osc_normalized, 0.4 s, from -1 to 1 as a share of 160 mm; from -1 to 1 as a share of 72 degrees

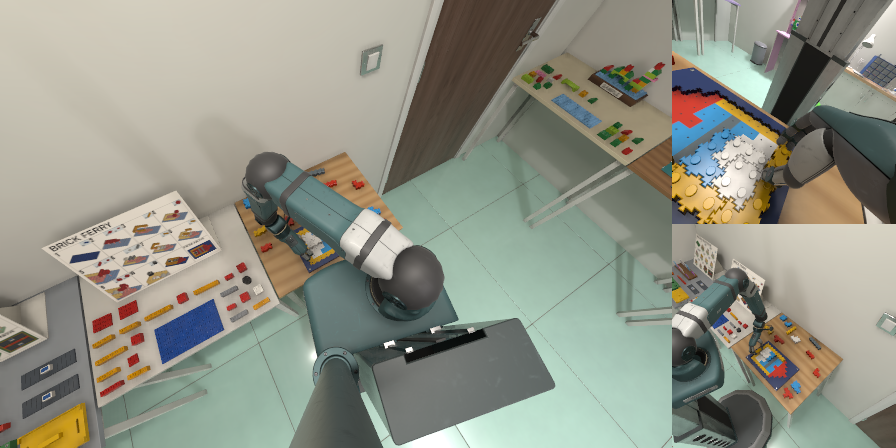R 346 184 43, 7 -26 -96, -95 -31 1, 38, tips 17 18 125, 21 71 126, 4 70 126. Base. Camera -2 157 994, 40 -11 -91, -27 -96 0

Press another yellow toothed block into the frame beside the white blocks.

[0.000, 0.000, 0.000, 0.000, 0.000, 0.000, 0.47, -0.005, -0.019, -0.006, -0.004, 0.037, -0.003, -0.001, 0.007, 0.002, 0.000, 0.000, 0.000]
